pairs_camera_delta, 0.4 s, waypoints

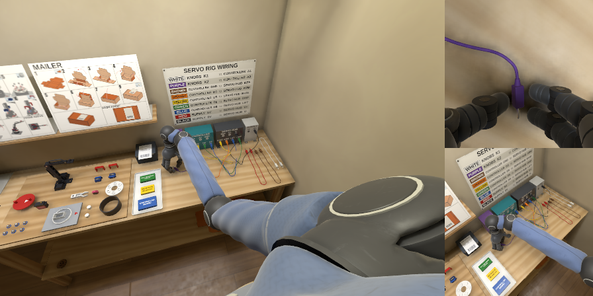R -285 113 1184, -3 72 69, -71 47 -52, 21, tips 0 -23 177, 15 21 178, -15 21 178. Base. Head -34 45. Camera 944, 0 -70 -71

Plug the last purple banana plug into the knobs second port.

position x=+2 y=+2 z=-2 rotation rx=+2.0 ry=-1.0 rz=-3.8 grip=-3 thumb thumb_x=+0 thumb_y=+2 thumb_z=+0 index index_x=+0 index_y=-1 index_z=+0 middle middle_x=+0 middle_y=+0 middle_z=+0 | head pan=+0.1 tilt=+0.0
